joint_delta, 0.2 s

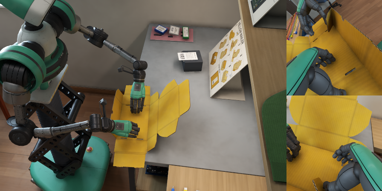R joints -9 14 -5 117 34 -58 14, 423 -118 854, 4 50 -86, 100 4 7, 64, tips 16 8 125, 21 88 126, 4 87 125, -13 88 122, -28 90 109. L joints 34 34 -48 90 77 -67 -56, 424 76 817, -4 -2 -100, -4 100 -2, 76, tips 14 -1 124, 21 -92 126, 4 -93 125, -12 -92 122, -27 -92 108. Torso joints 322. Base. Camera 646 -1051 2000, -11 71 -70, 99 14 -1

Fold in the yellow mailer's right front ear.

R571544524439575436483501t501500500i500500500m500501500r500500500 L501491490476495496494485t502496501i500500500m501502502r500500500l500498500 B500500500
